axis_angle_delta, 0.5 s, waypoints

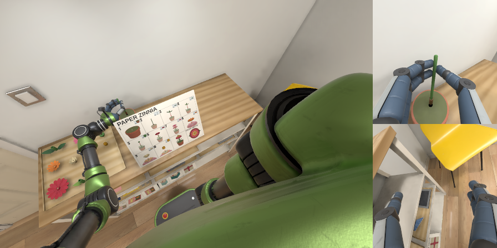R 201 -598 800, 37 -68 -63, -92 -20 -33, 126, tips 0 -75 146, 12 74 147, -12 74 147. L 734 45 1043, 78 -62 -6, -62 -78 1, 2, tips 0 9 146, 12 -10 146, -12 -10 147. Base. Camera 93 -34 1660, 46 -26 -85, -48 -88 0

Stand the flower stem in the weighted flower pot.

right position: -0.1 0.0 0.0
left position: 0.1 0.1 -0.4; rotation: 0.94 0.32 -0.05 0.3; gripper: 0.0; thumb: 0.0 -0.4 -0.2; index: 0.0 0.2 -0.1; middle: 0.0 0.4 -0.2
base: 0.0 0.0 0.0
